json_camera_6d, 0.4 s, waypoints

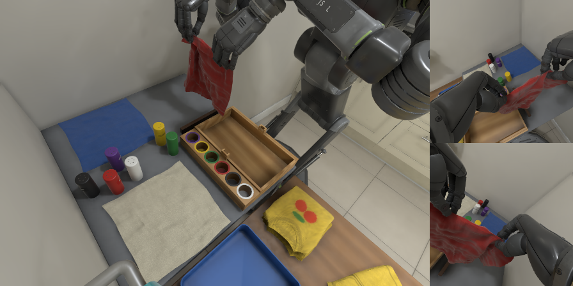R -71 -311 645, -17 72 67, -73 36 -58, 0, tips 17 40 124, 23 51 126, 8 50 126, -13 47 122, -27 49 109. L 22 -227 585, -16 31 94, 81 -51 31, 0, tips 17 -45 122, 22 -57 126, 4 -51 124, -12 -48 122, -28 -50 109. Base. Camera 608, 8 -62 -78
{"right": {"position": [-0.071, -0.311, 0.645], "rotation": [0.658, 0.590, -0.467, -0.733, 0.360, -0.578], "gripper": 0.000, "thumb": [0.017, 0.040, 0.124], "index": [0.023, 0.051, 0.126], "middle": [0.008, 0.050, 0.126], "ring": [-0.013, 0.047, 0.122], "little": [-0.027, 0.049, 0.109]}, "left": {"position": [0.022, -0.227, 0.585], "rotation": [-0.569, -0.805, 0.168, 0.806, -0.505, 0.309], "gripper": 0.000, "thumb": [0.017, -0.045, 0.122], "index": [0.022, -0.057, 0.126], "middle": [0.004, -0.051, 0.124], "ring": [-0.012, -0.048, 0.122], "little": [-0.028, -0.050, 0.109]}, "base": [0.000, 0.000, 0.000]}

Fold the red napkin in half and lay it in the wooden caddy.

{"right": {"position": [-0.067, -0.336, 0.666], "rotation": [0.661, 0.581, -0.474, -0.733, 0.367, -0.573], "gripper": 0.000, "thumb": [0.020, 0.072, 0.107], "index": [0.020, 0.032, 0.116], "middle": [0.005, 0.039, 0.120], "ring": [-0.013, 0.047, 0.122], "little": [-0.027, 0.049, 0.109]}, "left": {"position": [0.028, -0.262, 0.618], "rotation": [-0.568, -0.806, 0.167, 0.806, -0.504, 0.309], "gripper": 0.000, "thumb": [0.017, -0.055, 0.119], "index": [0.021, -0.047, 0.123], "middle": [0.004, -0.050, 0.124], "ring": [-0.012, -0.049, 0.122], "little": [-0.028, -0.050, 0.109]}, "base": [0.000, 0.000, 0.001]}
